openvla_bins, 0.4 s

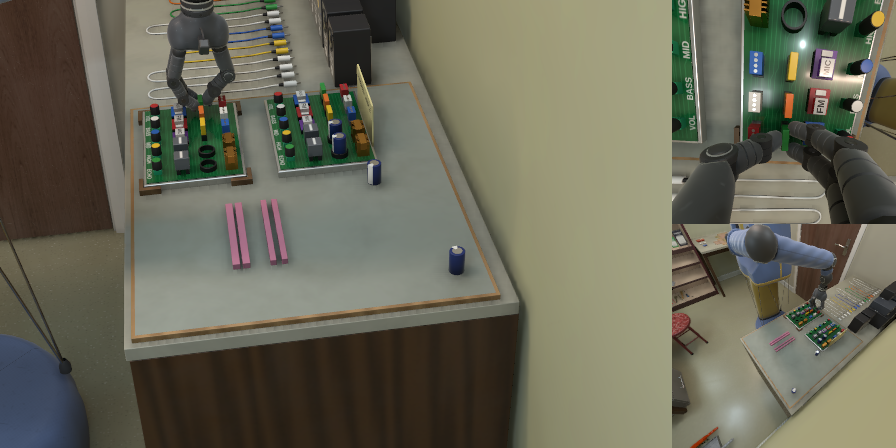R -256 -242 2123, -3 81 59, -98 8 -17, 4, tips 0 -12 175, 15 14 177, -15 14 178. Base. Camera 1112, -3 -81 -59

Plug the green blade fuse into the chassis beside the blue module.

128 127 127 128 128 128 21 128 122 128 128 132 128 128 132 128 128 128 128
